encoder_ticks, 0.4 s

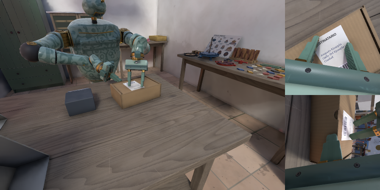R joints 103 35 -110 124 24 -71 22, 579 -34 79, 80 42 -43, 36 24 90, 0. L joints 92 3 -57 56 88 -97 29, 716 -3 97, 31 -30 -90, -70 -72 0, 56. Torso joints 171. Base. Camera 1243 -306 365, -73 48 -48, 55 83 -1
3215,2444,799,3459,2322,1241,2298,0,3093,2086,1397,2684,3050,949,2374,56,171,0,0,2048

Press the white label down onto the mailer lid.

3295,2494,723,3398,2289,1579,2123,0,3093,2084,1397,2681,3051,949,2372,56,170,0,0,2048
